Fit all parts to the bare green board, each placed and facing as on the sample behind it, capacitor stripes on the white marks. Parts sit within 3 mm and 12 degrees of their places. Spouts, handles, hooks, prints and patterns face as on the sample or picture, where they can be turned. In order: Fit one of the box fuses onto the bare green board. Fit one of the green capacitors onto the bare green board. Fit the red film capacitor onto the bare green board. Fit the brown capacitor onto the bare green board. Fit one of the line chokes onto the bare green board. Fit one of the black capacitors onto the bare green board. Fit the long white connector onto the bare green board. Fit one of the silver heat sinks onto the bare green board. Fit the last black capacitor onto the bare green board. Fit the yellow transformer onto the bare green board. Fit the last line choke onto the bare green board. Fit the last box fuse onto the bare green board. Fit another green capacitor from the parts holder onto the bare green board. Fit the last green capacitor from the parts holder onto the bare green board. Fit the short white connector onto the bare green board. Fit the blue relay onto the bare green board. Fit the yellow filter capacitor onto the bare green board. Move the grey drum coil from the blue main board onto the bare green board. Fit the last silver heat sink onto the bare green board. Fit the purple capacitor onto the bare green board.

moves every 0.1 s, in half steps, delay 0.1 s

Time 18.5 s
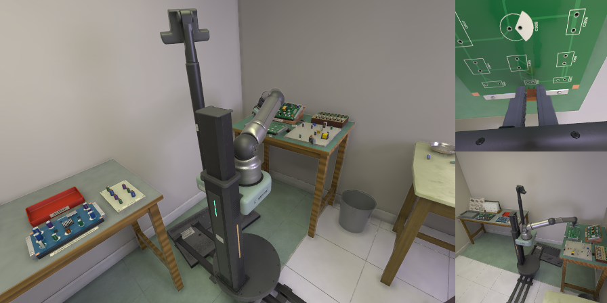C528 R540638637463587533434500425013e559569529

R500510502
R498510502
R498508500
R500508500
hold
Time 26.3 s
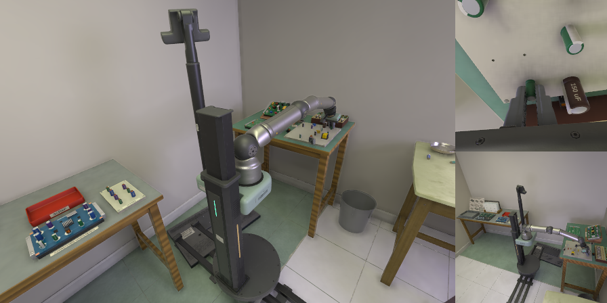C528 R674643587536587533433500574011e585580508

hold
hold
hold
R498486502497500493500
R495486503492500490500
R495488505488500487500
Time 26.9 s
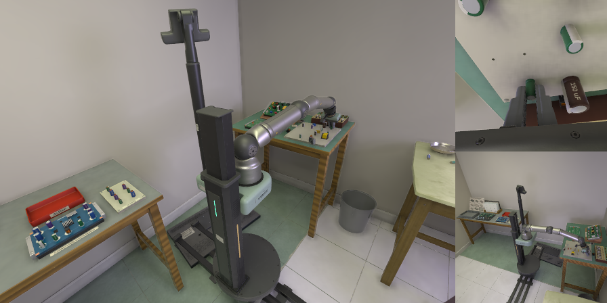C528 R674643587537587532433501574011e585579509

R493490507489498486500
R493490507489498486500
R492492509488498487500
R492492509490500490500
hold
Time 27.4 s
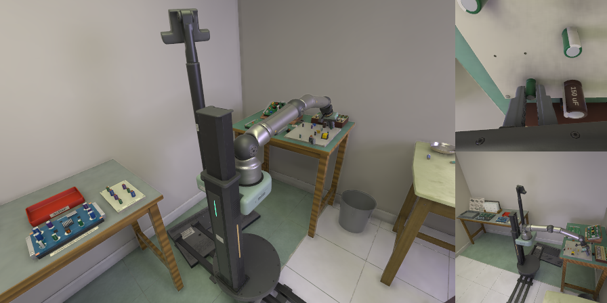C528 R674642588545586523434515573012e582579513

R490492508497498495500
hold
hold
hold
hold
